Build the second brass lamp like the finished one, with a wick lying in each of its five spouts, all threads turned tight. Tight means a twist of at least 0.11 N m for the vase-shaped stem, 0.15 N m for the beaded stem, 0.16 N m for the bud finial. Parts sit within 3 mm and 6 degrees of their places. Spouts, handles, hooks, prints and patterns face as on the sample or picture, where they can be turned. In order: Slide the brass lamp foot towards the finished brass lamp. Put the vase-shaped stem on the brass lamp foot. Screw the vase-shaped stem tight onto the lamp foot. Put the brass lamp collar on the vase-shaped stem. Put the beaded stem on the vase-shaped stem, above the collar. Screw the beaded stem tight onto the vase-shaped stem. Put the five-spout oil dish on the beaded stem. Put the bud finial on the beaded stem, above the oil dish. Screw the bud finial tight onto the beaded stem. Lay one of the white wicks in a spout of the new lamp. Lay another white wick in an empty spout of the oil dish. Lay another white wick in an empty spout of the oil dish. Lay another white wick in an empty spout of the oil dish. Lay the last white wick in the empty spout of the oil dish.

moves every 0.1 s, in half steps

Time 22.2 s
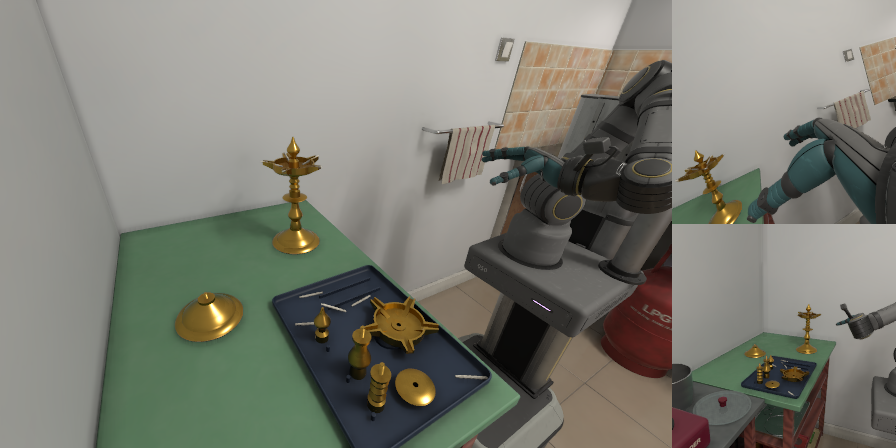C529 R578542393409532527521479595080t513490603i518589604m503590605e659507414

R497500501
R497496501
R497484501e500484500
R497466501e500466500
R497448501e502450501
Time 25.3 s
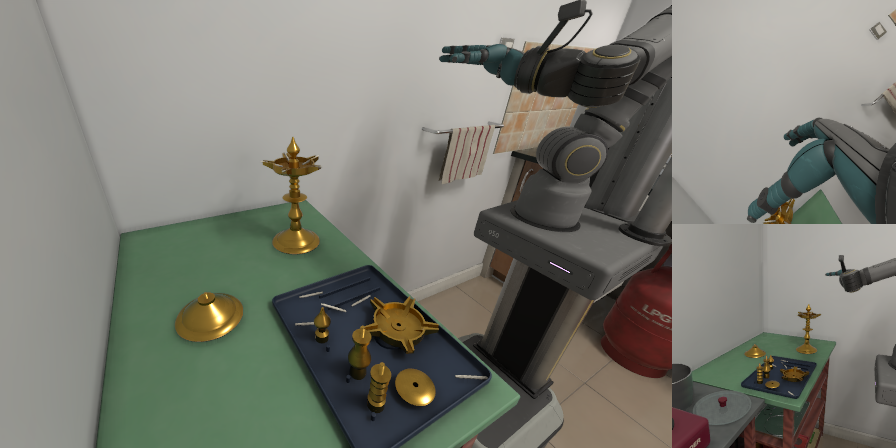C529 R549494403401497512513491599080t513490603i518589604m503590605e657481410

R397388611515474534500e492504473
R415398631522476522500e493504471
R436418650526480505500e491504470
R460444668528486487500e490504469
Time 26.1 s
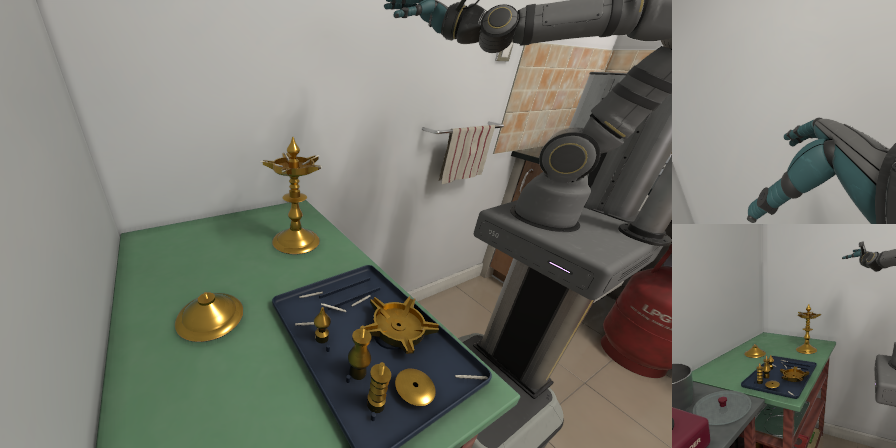C529 R532476453401512495491463593080t513490603i518589604m503590605e653481401

R547582609569500375500
R551598578559484376500e481492511
R547614538534468388500e477488523
R530622491503450406500e475484534
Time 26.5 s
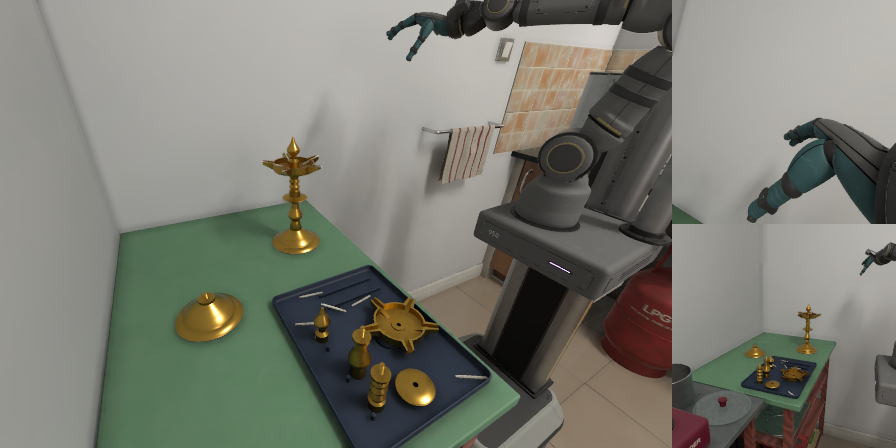C529 R542493469433574506454452575080t513490603i518589604m503590605e650480403

R513618444479438428500e474482543
R500602413464432447500e472484546
R497580400461430462500e471486543
R497554400462432474500e471490540
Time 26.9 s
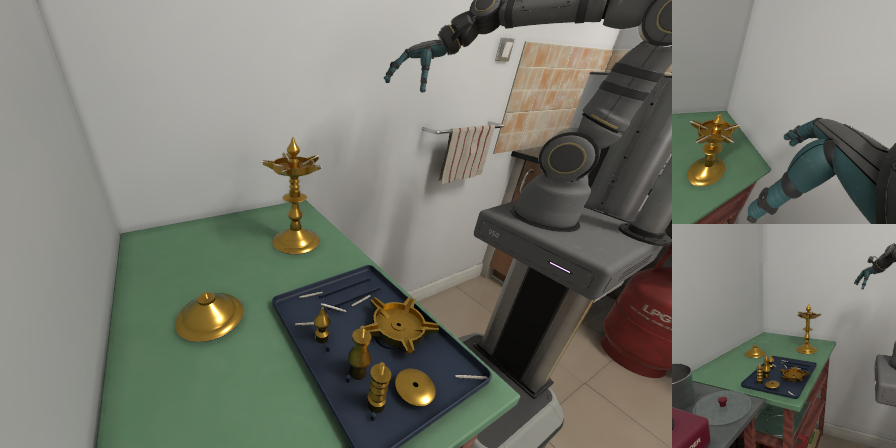C529 R545512456467591474417486554080t513490603i518589604m503590605e646477410

R500534411467440485500
R500518428472452491500
R502508446479464496500
R501504467487476498500
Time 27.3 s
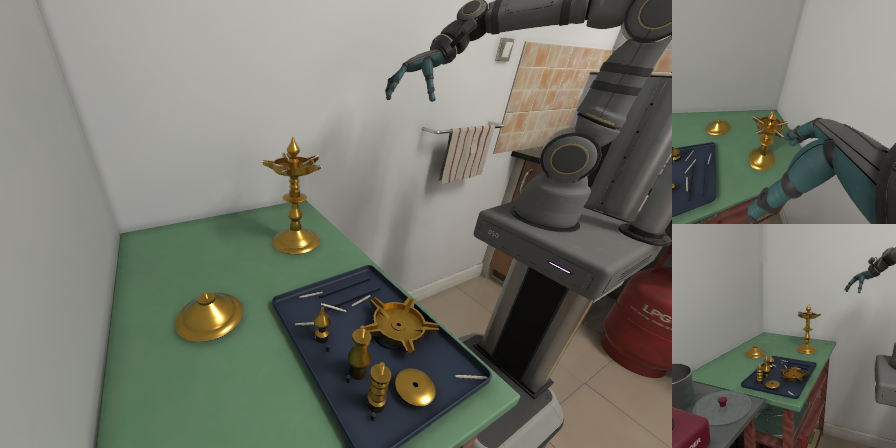C529 R546517442486586452404499527080t513490603i518589604m503590605e642476415

R499502483
hold
hold
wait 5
R497500501
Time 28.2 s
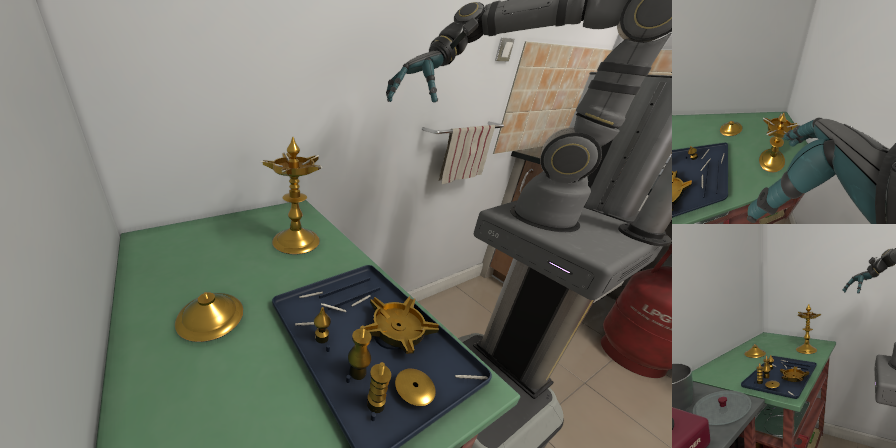C529 R546517440488585449402500522080t513490603i518589604m503590605e641476416

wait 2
Rt499492497i500498500m500489500
Rt499487494i500490502m500479500
Ri500485503m500480500
Ri500483502m500483500
